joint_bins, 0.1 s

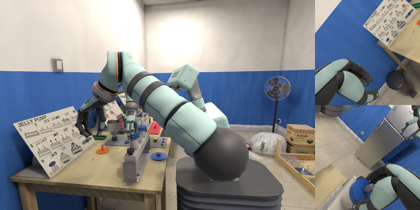R joints 106 37 -50 105 128 -88 30, 416 80 193, -7 0 -100, 0 100 0, 43, tips 13 11 104, 18 67 106, 3 66 105. L joints 110 117 -52 112 141 -104 56, 436 389 309, 0 1 -100, -100 9 0, 20, tips 12 -23 104, 17 -56 106, 3 -55 105. Torso joints 120. Base. Camera 190 802 467, 15 -97 -18, -99 -15 -2

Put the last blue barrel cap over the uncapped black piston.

128 128 128 129 128 128 128 91 128 128 128 128 128 128 128 128 128 128 128 128 128 128 128 128 62 128 128 128 128 128 128 128 128 128 128 128 128 128
